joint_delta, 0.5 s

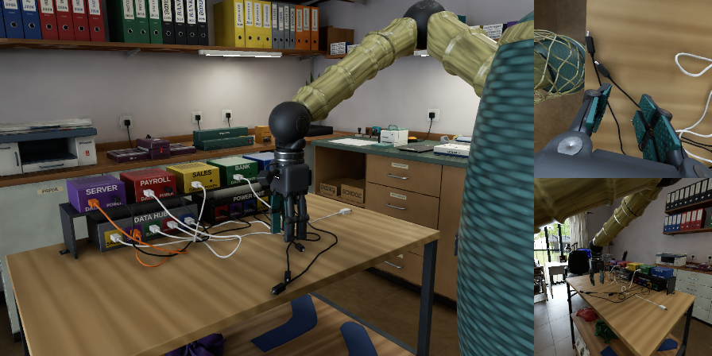R joints 129 44 46 130 -77 -61 12, 561 -161 89, 2 2 -100, 87 -49 0, 48. Torso joints 609. Base. Camera 132 565 398, 54 -81 -23, -84 -55 -2

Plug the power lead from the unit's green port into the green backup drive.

R456401560524496517395510 B500500500
